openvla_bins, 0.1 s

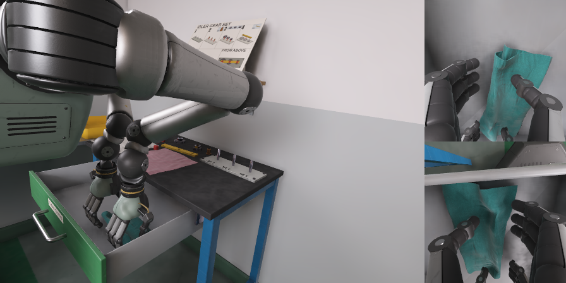R -232 279 627, -11 96 25, -63 13 -76, 49, tips 0 -34 145, 23 33 147, 0 33 146, -23 32 147. L -345 243 720, -11 96 26, 65 -13 75, 50, tips 0 34 145, 23 -33 147, 0 -33 147, -23 -33 147. Base. Camera 1153, 11 -96 -25

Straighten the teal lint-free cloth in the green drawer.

128 128 128 128 128 128 100 128 128 128 128 128 128 128 128 128 128 128 128 128 127 128 128 128 128 101 128 128 128 128 128 128 128 128 128 128 128 128 128 128 128
